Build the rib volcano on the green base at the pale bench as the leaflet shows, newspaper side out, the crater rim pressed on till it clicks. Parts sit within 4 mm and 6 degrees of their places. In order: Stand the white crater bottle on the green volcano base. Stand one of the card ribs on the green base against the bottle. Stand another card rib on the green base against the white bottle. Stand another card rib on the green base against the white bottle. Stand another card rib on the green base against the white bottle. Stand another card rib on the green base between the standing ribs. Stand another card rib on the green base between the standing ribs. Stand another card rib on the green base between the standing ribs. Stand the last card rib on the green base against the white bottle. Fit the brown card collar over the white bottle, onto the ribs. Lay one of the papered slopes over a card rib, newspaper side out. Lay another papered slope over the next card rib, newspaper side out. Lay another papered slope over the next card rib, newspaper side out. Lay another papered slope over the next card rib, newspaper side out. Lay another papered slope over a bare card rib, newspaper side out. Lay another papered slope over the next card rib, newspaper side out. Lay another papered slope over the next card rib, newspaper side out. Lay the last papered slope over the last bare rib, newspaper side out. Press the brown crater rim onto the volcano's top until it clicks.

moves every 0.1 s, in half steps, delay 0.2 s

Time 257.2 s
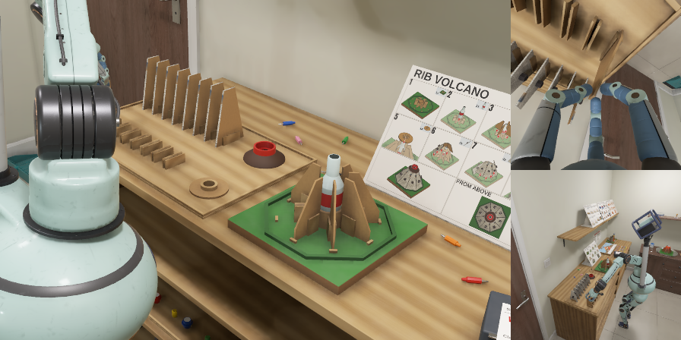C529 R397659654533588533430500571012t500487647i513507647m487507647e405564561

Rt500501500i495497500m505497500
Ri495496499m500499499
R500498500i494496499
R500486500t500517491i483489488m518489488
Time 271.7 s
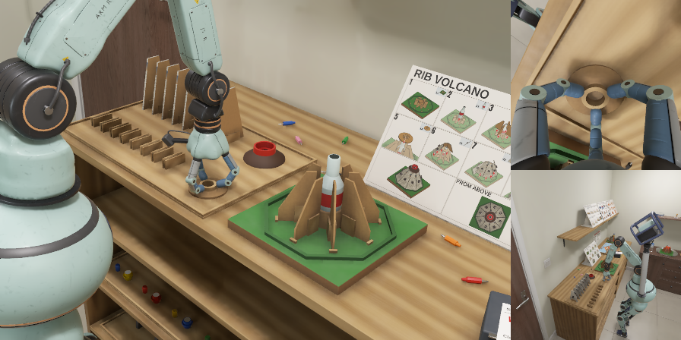C529 R473685566499600500556501583035t500473632i522512632m478512632e452539548

R515442491
R533432480
R550428471t500504498i495497497m506497497
R567428461i494497497
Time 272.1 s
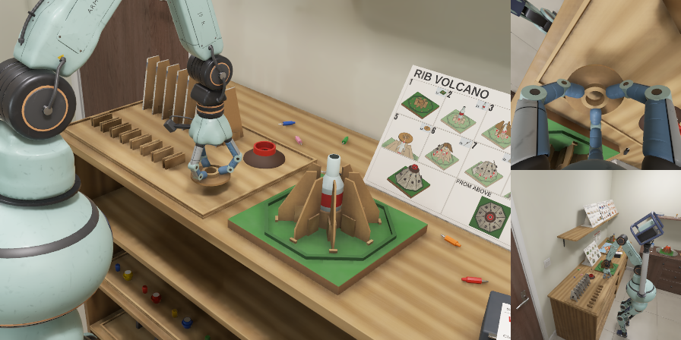C529 R477672563499600500556500583034t500473633i521512632m479512632e447531540

R581430454t500505497i493496496m507496496
R590436450
R594440446t500504498
R596442445
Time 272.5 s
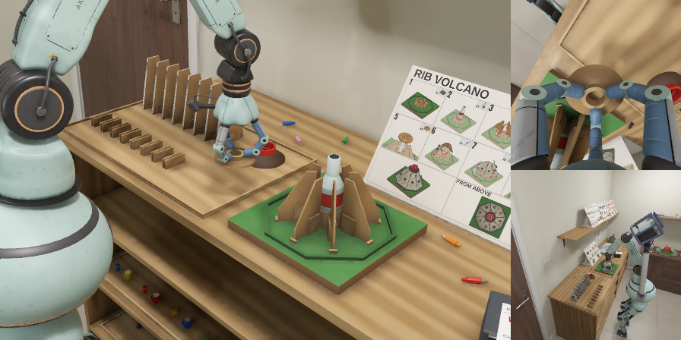C529 R494657554499600501556500583034t500474632i521512632m479512632e446526530

R596448445
R596452445
R596452445496500500500
R590458448
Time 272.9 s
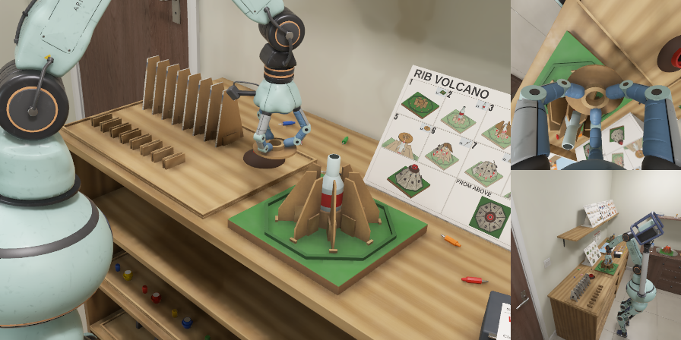C529 R515645542499600501556500583034t500474632i521512632m479512632e451527523

R583466454
R573478459
R559490466
R535510480
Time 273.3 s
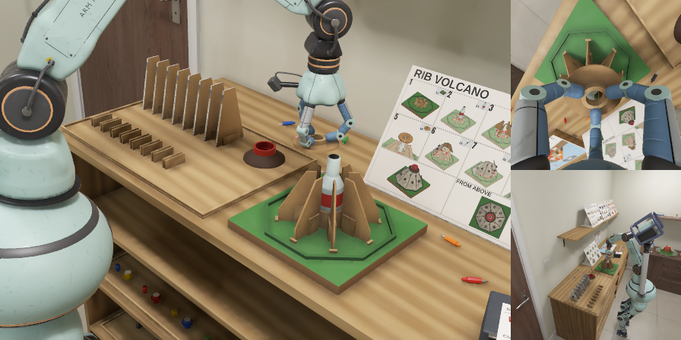C529 R534637531498600500556501583033t500474632i521512632m479512632e460532520

R515524493
R502520498
hold
hold
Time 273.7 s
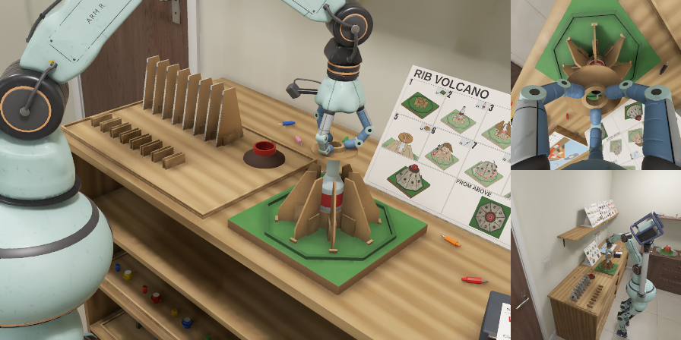C529 R538641528498600500556501583033t500474632i521512632m479512632e464536519

hold
hold
R502502502506500502500
R504504504516502505500
R504506502518502507500
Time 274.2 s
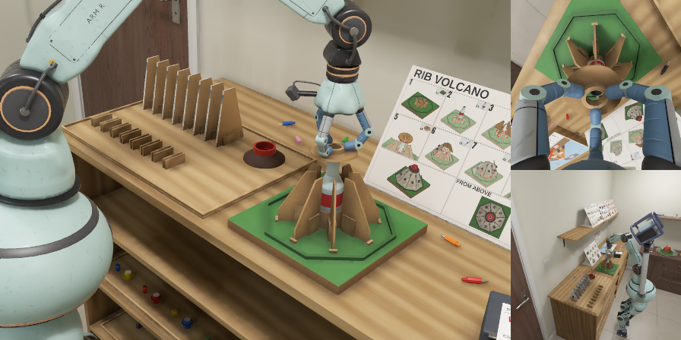C529 R538641528498600500556501583033t500474632i521512632m479512632e464536519

R502506500
R500508500
R498510500
R498512500
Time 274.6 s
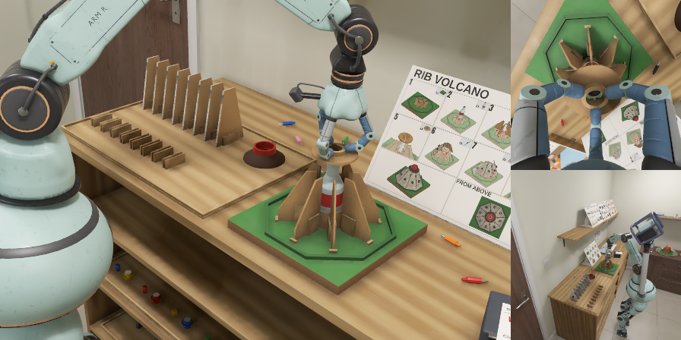C529 R539642529495599509557495582033t500474632i521512632m479512632e466538517

R500512500
R502512500
R500510500
R500510500
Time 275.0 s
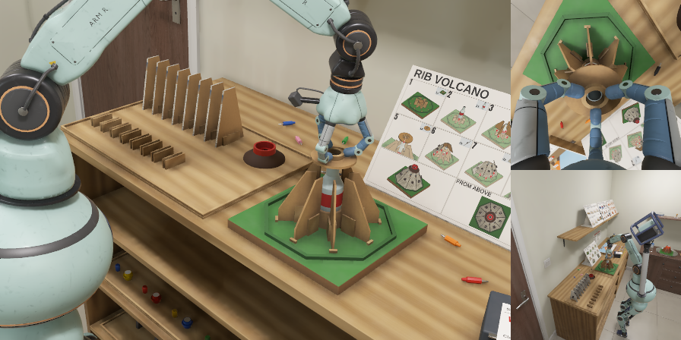C529 R539645529495599509557496582033t500474632i521512632m479512632e467538517

R500512500
R500512500
R500512500
R500512500
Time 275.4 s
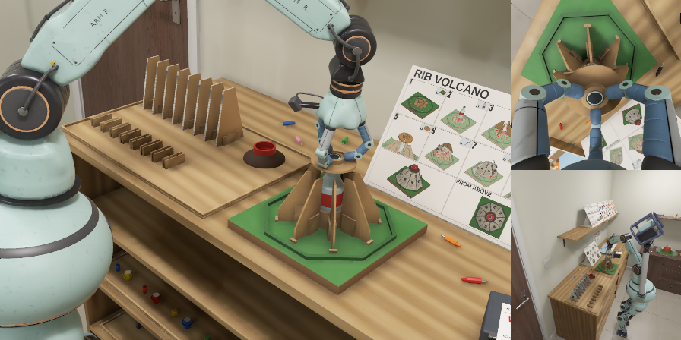C529 R539647529495599509557495582033t500474632i521512632m479512632e468539517

R500510500
R500510500
R500510500
R500512500
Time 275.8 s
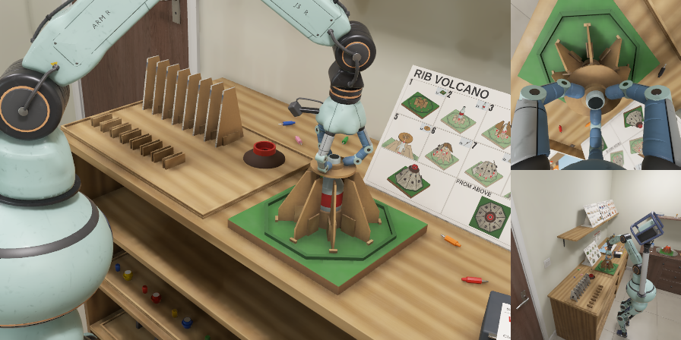C529 R539650529495599509557495582033t500474632i521512632m479512632e469540517

R500512500
R500512500
R500500500i495496498m507495496
hold
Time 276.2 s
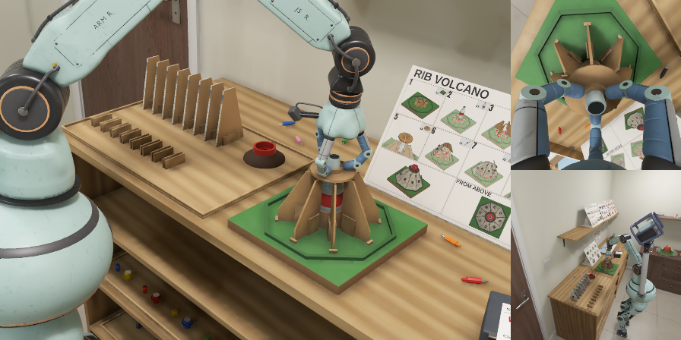C529 R539652529495599509557495582033t500474632i521512631m479512632e470541517

hold
hold
hold
hold
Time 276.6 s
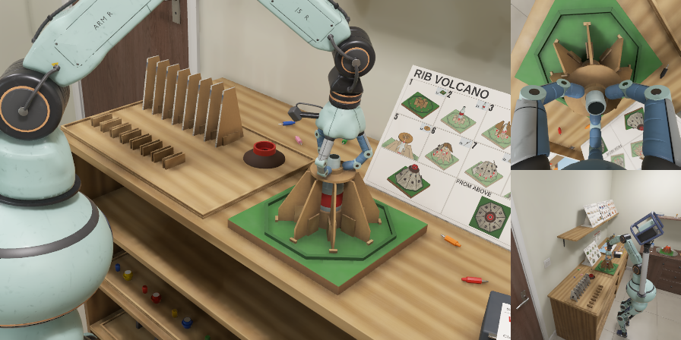C529 R539652529495599509557495582033t500473632i521511632m479511632e470541517

Ri495497498
R500500500t500502499i498498499m503498498
Rt500499500i501500500m499500500
R500498500t500498500i502501500m498501500
R500496500t500496500i504503500m496502500
R500494500t500495500i505504500m495503500
R500490500t500497500
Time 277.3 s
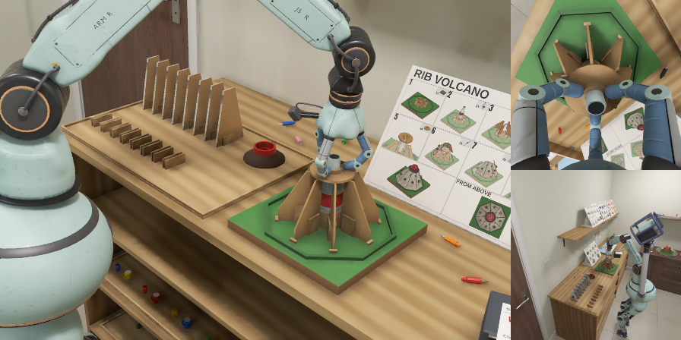C529 R539651529495599509557495582036t500472632i522512632m477512632e469541517

R500482500t500499500i503502501
R500474500m499501501
R500472500
R500474500
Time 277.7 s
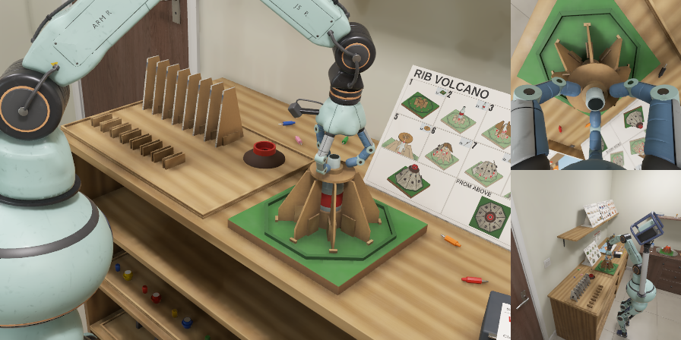C529 R539648529495599509557495582046t500468632i526515632m473515632e468539517

R500484500
hold
R500498500
hold
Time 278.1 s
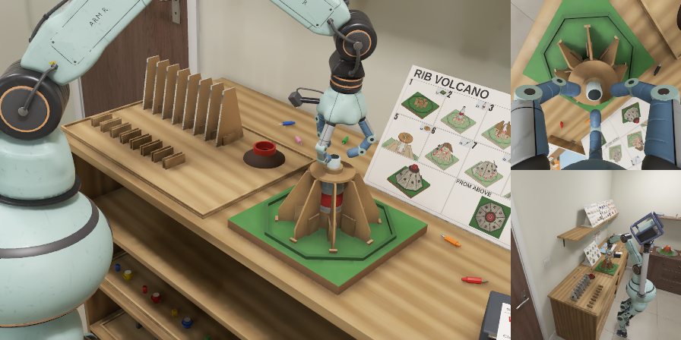C529 R539644529495599509557495582047t500468632i527515633m472515633e467538517

Rm500501500
Rt500495505i506503505m495504505
Rt500481513i519511513m481511513
Rt500467514i530517514m471517514
Rt500459508i533519508m467519508
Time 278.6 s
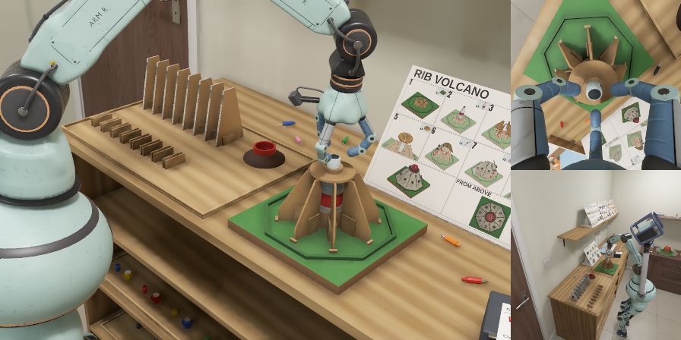C529 R539644529495599509557495582054t500465636i530517636m470518636e467538517

Rt500470501i526515501m474515501
Rt500483499
Rt500494499
hold
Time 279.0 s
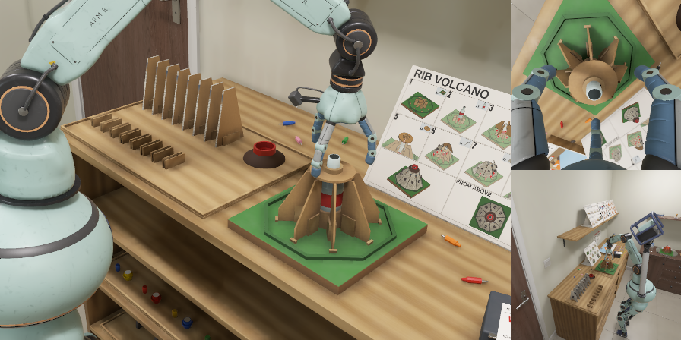C529 R539644529495599509557495582140t500421647i567539647m433539647e467538517

R500500500500498500500t500506500i495497500m505497500
R495492508500496500500t500513500i489494500m510494500
R491486517500494498500t500512500i490494500m510494500
R486484525500490496500t500509499i490495499m509495499
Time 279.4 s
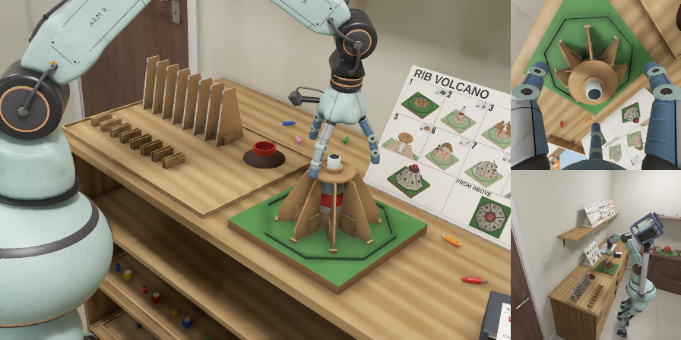C529 R539643529495599509556495583139t500422647i567538647m433539647e466538517

R482486531500488498500t500506500i490495500m509495500
R479488537502486498500t500505500i490494500m510494500
R475490542502484496500t500505500i489494500m510494500
R470490552500480494500t500507500i490494500m510494500
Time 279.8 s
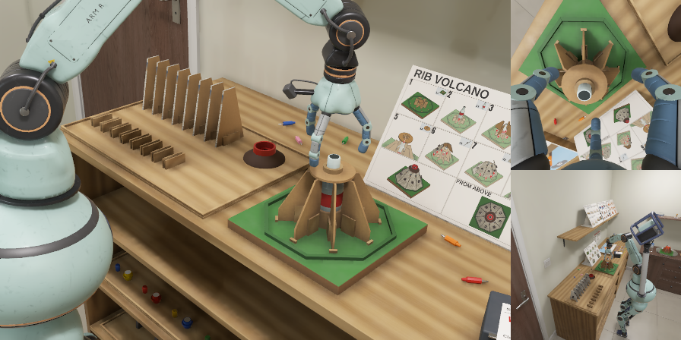C529 R535640535496600509549494587111t500435647i553531647m445532647e462534520

R466492560500476494500t500508500i490494500m510494500
R463494564502474494500t500509500i490494500m510494500
R461494565502474494500t500509500i490494500m510494500
R461494569500474494500t500509500i490494500m511494500
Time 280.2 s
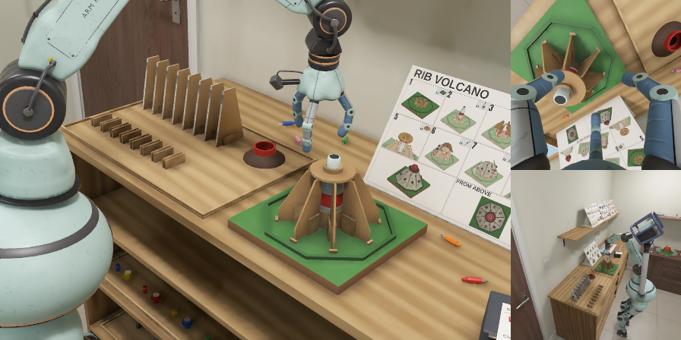C529 R529638547499600509534492594086t500443647i541524647m458524647e456531524

R459496571501472492500t500509500i490494500m511494500
R459498571501472492500t500512500i490494500m511494500
R459498571500472494500t500512500i490494500m511494500
R459500571500472494500t500512500i491495500m510494500
